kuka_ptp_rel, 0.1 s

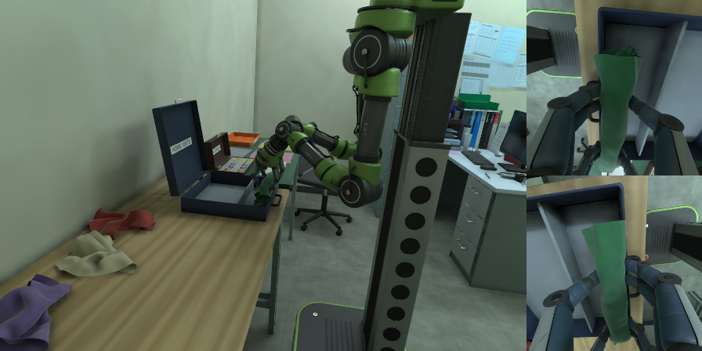R joints -18 -17 131 -11 -74 -160, 399 -136 918, 2 5 -100, -100 3 -2, 26, tips 0 -23 146, 12 21 148, -12 20 147. L joints -42 -6 121 -24 -80 -143, 403 -10 918, 3 -5 -100, 100 -3 3, 24, tips 0 22 146, 12 -19 147, -12 -21 147. Torso joints 663. Base. Camera 224 1175 1356, 15 -94 -31, -98 -17 5

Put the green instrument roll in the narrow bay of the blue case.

R: PTP_REL {A1 0.29, A2 0.22, A3 -0.70, A4 0.48, A5 0.10, A6 -0.34}
R: GRIP(11.5)
L: PTP_REL {A1 0.34, A2 0.21, A3 -0.73, A4 0.49, A5 0.28, A6 -0.24}
L: GRIP(9.2)
